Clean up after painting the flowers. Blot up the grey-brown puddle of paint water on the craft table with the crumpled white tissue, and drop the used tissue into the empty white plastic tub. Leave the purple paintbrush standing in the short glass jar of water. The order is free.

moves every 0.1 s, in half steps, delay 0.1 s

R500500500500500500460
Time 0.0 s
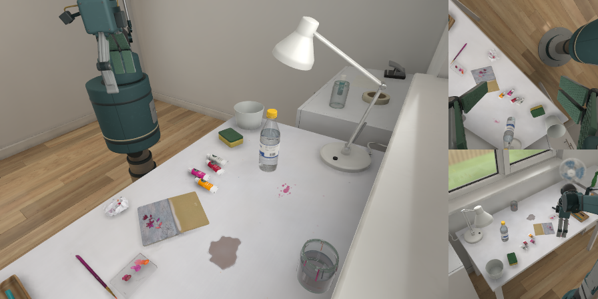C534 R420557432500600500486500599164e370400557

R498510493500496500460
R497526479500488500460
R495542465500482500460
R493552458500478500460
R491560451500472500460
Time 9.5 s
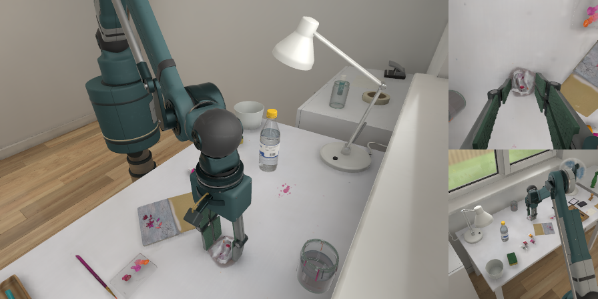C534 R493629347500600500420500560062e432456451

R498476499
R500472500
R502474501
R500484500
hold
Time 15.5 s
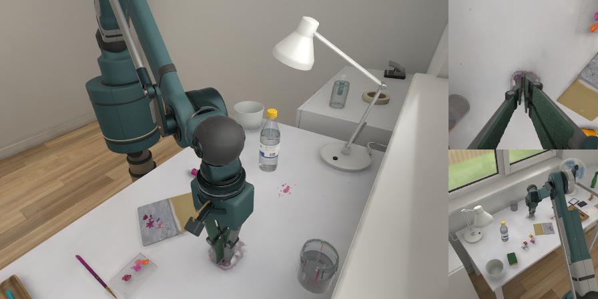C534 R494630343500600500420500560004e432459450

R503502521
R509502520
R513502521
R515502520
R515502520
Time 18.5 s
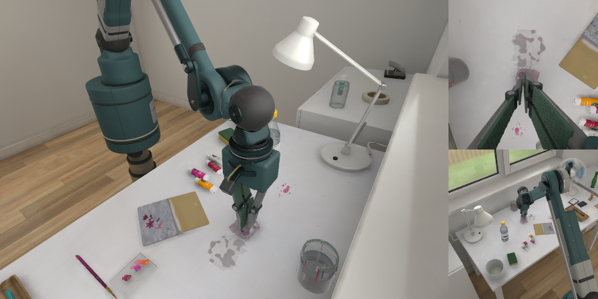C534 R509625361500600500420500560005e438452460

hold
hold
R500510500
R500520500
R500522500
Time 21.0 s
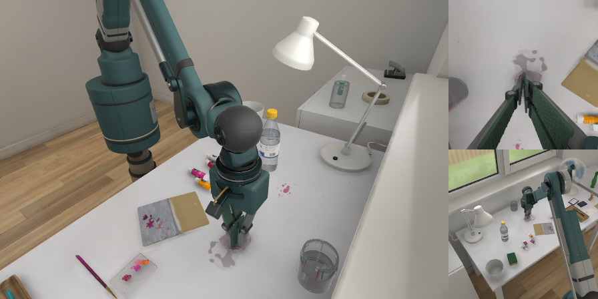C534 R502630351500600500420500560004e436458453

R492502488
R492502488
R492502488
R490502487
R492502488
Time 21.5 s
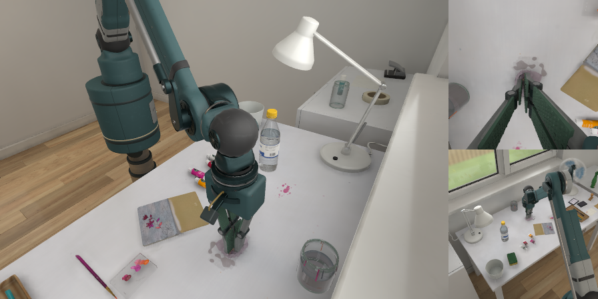C534 R500630348500600500420500560004e435459452

R492502488
R492502488
R492502488
R492502488
R492502488
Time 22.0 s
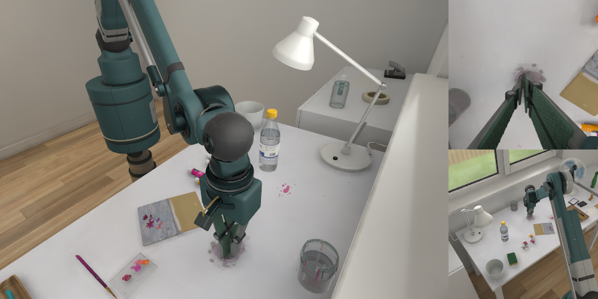C534 R498630345500600500420500560005e434459450

R492502488
R492502488
R492502488
R492502488
R490502487
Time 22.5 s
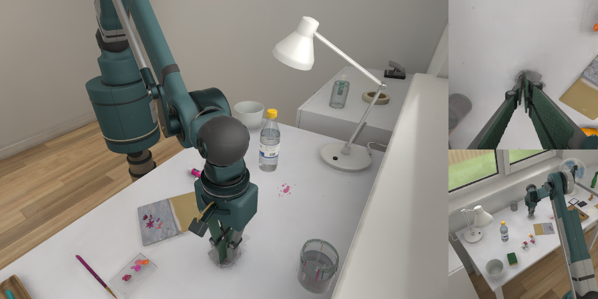C534 R496630341500600500420500560004e433460449

R490502487
R492502488
hold
hold
hold
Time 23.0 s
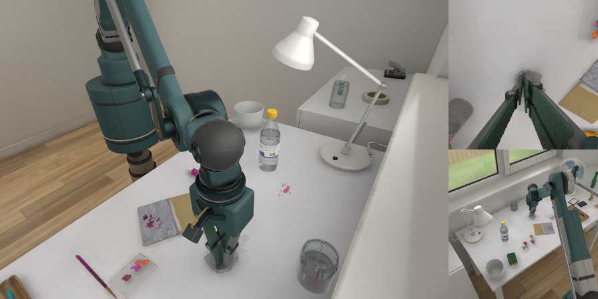C534 R494630339500600500420500560004e432461448

R493502502
R486504507
R482504509
R482504509
R484504510
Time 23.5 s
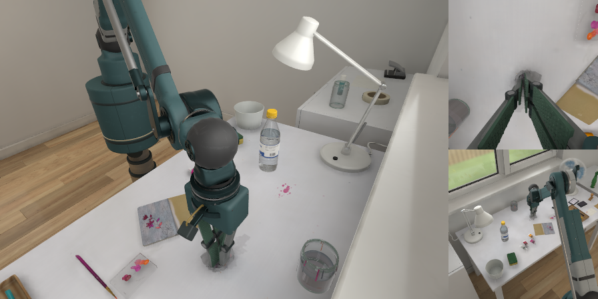C534 R491630341500600500420501560005e430459448

R487504510
R487504513
R490504515
R492504516
R493504518
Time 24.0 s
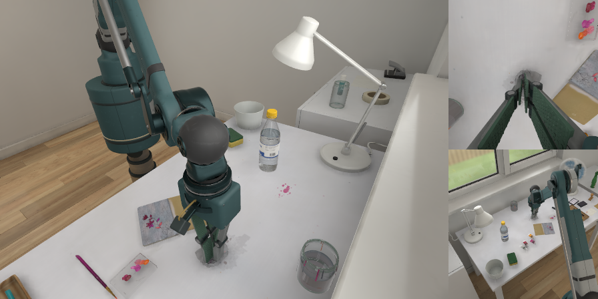C534 R488630344500600499420501560005e429457450

R496504520
R499504520
R503504518
R507504516
R510504516
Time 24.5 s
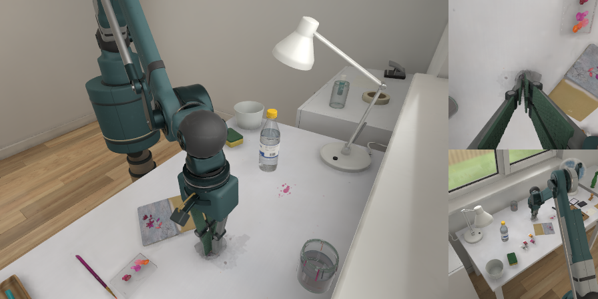C534 R488630348500600499420500560004e429454452

R513504516
R517504514
R517504511
R516504508
R518504507
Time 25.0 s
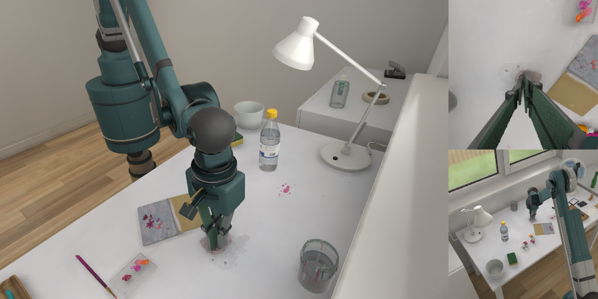C534 R491630351500600500420500560004e431454453

R519504505
R520504504
R520504504
R520504504
R520504504
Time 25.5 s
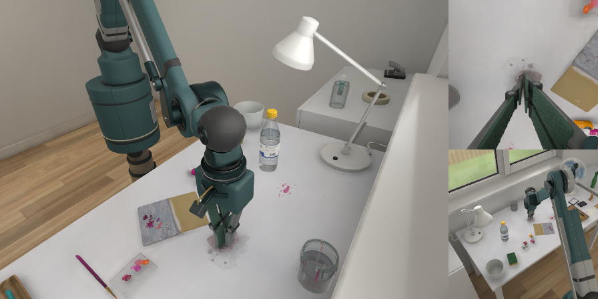C534 R496630352499600500420500560004e433455454

R520504504
R519504505
R516504508
R515504510
R517504511
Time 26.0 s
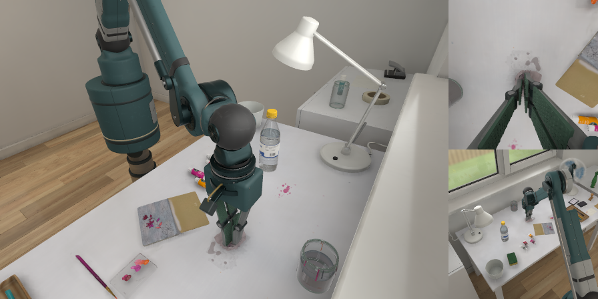C534 R500630354500600500420500560004e435456455

R515504513
R514504514
R514504514
R514504514
R514504514
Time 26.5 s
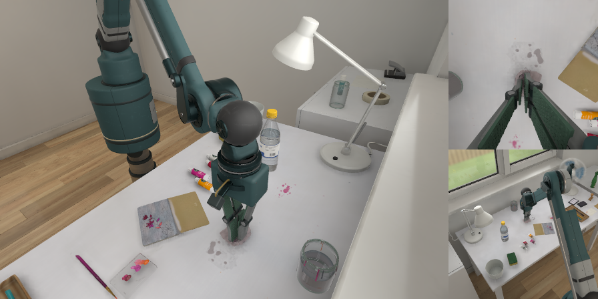C534 R504630357500600499420500560004e437455456

R514504514
R513504516
R513504516
R514504514
R513504513
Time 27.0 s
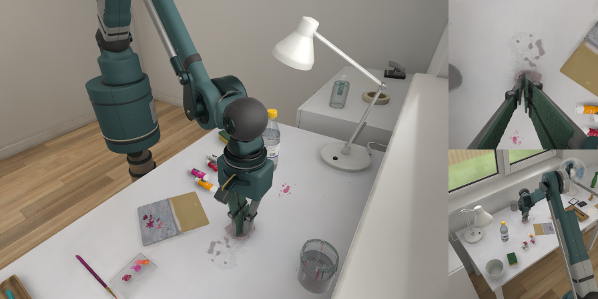C534 R507630361500600499420500560004e439454458

R508504509
hold
hold
R502492501501500498540
R500482503501500498540
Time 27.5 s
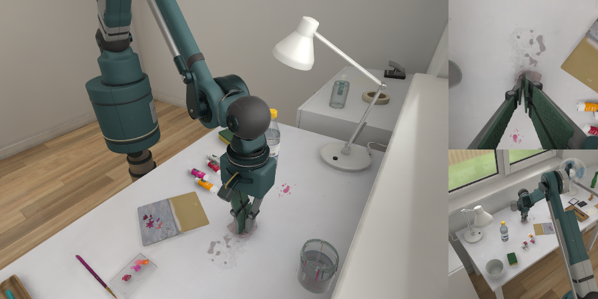C534 R508629362500600500420500560005e439454459

R496482507500500500540
R494490513500500500540
R494496516500500500540
R493498515500500500540
R495500509502500501535
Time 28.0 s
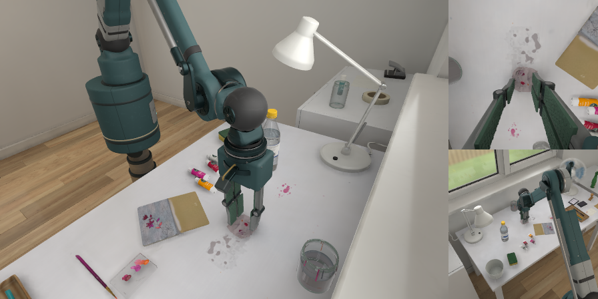C534 R506627365500600500420500560045e437450461

hold
hold
hold
hold
hold
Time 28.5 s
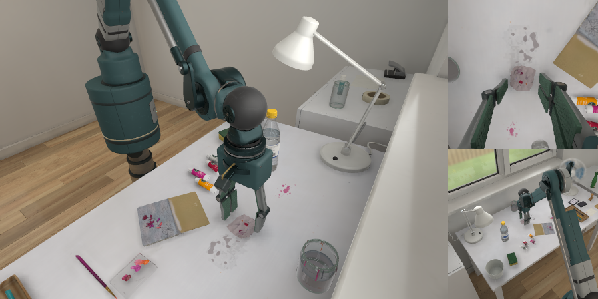C534 R506627366500600500420500560080e438451461

hold
hold
R498506496
R495514493
R497514495
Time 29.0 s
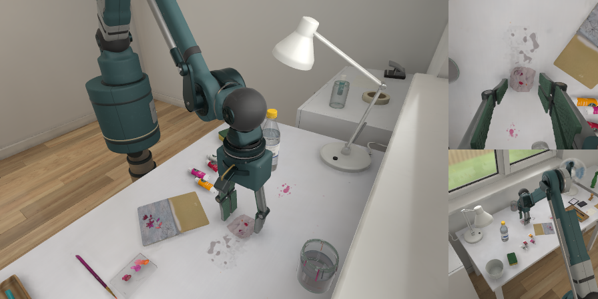C534 R506628365500600500420500560080e438452460

R500508497
hold
hold
hold
R499502502498500499460
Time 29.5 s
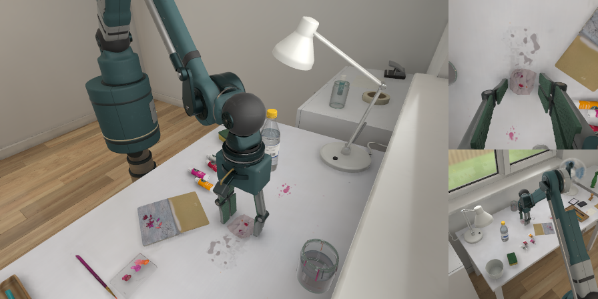C534 R506629364500600500420500560080e438452459

R499504502498500499460
R500502500500500500460
hold
R500500500500500500460
R499500502500500500490
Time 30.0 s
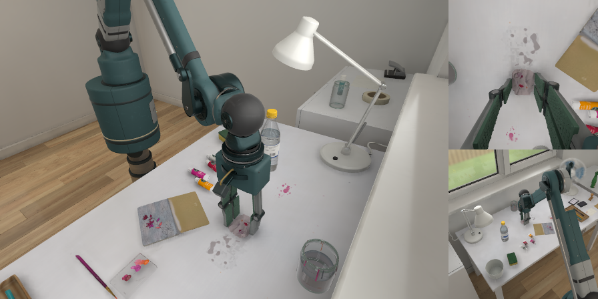C534 R506630365500600500420500560037e438452460

R499502502500500500490
R500502500500500500490
R500502500500500500490
R500502500500500500490
R501502498500500500490
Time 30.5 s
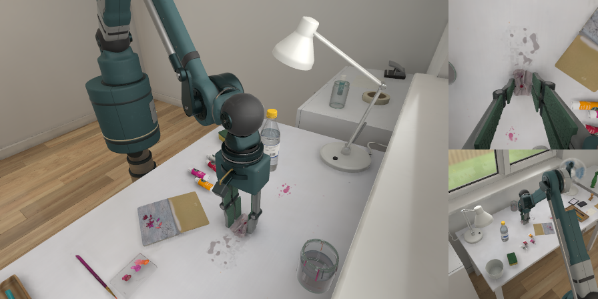C534 R505630365500600500420500560028e438452460

R501500498500500500490
R500500500500500500490
R499498502500500500490
R500484500500500500492
R500466500500500500492
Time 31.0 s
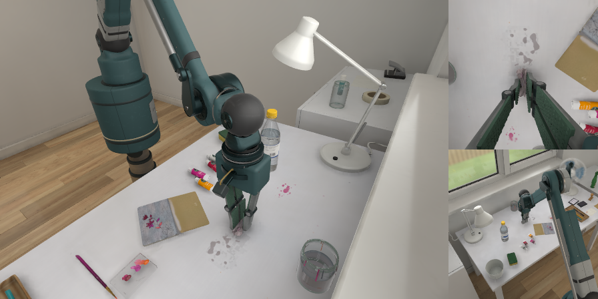C534 R505628365500600500420500560016e437452460

R499452507500500500492
R499448514
R496450520500500500491
R497460523500500500494
R496470527
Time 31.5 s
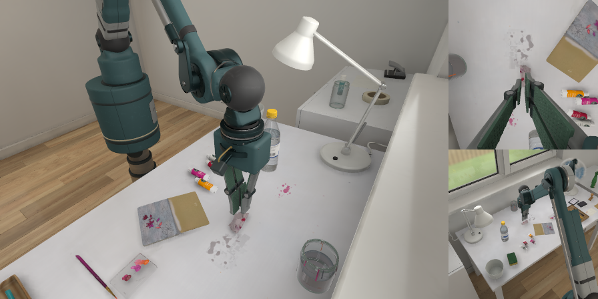C534 R505615369500600500420500560009e434443467

R496478527
R497482523
R499488520
R498494512
hold
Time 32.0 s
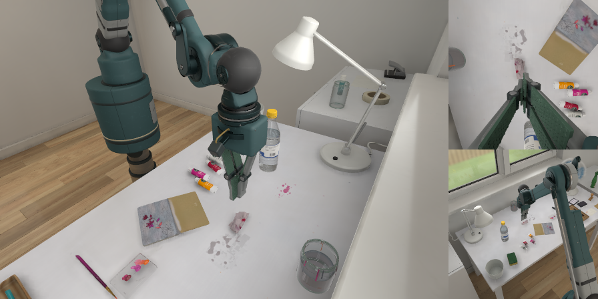C534 R504611375500600500420500560000e431438472

hold
hold
R499508494500498500540
R500514487500496500540
R497524482500496500540
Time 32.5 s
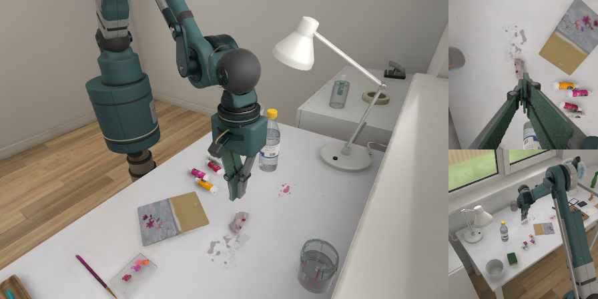C534 R504613373500600500419500559001e432439471

R495532481500496500540
R497536479500496500538
R498538483500496500500
R497536487
R499534492500498500500
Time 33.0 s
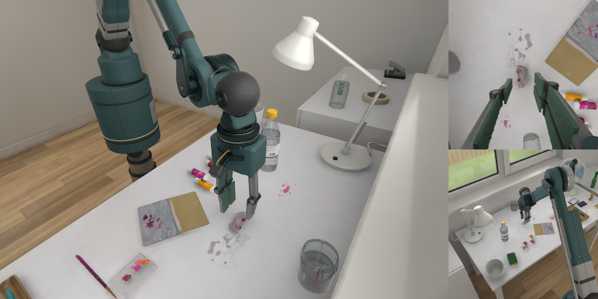C534 R503622368500600500417500556056e435446464

R500532497
R500528500
R500522500
R500516500
hold
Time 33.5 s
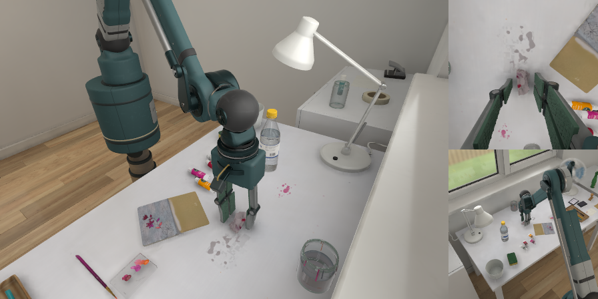C534 R503630368500600500417500556056e437450461

hold
R500500500
hold
R500500500500500500460
R500500500500500500460
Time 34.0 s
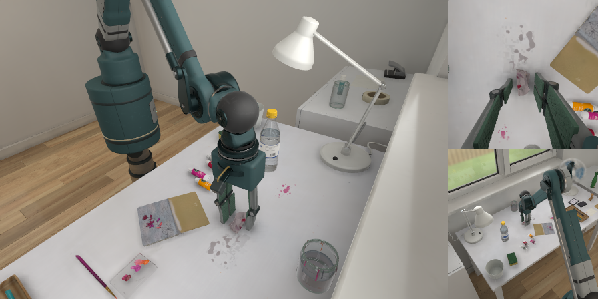C534 R503630368500600500417500556056e437450461

R500502500500500500460
hold
hold
R500502500500500500460
R498504499500500500465
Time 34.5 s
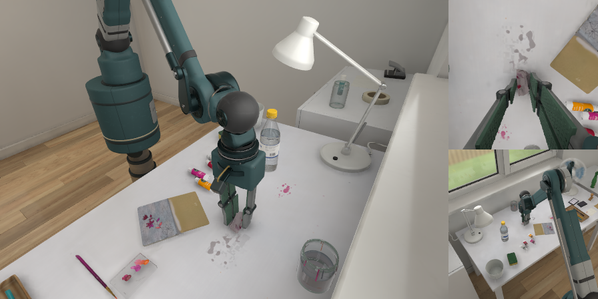C534 R503630368500600500417500555016e437450461

hold
hold
hold
hold
hold
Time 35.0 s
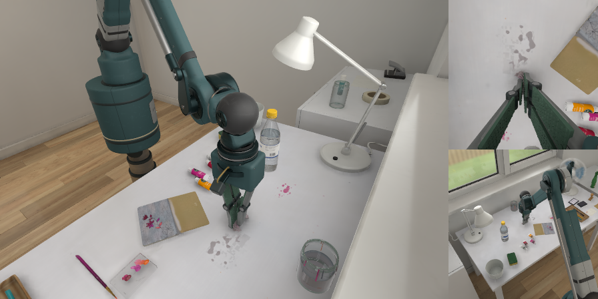C534 R503630368500600500417500555002e437451461

R502482501
R502464501
R498452506
R496448507
R496444515
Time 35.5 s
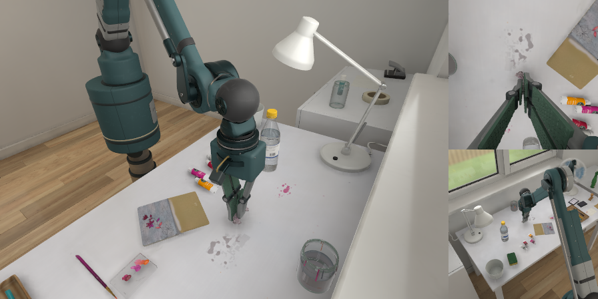C534 R503620369500600500417500555002e434445465

R495448519
R495454522
R493462521
R496478515
hold
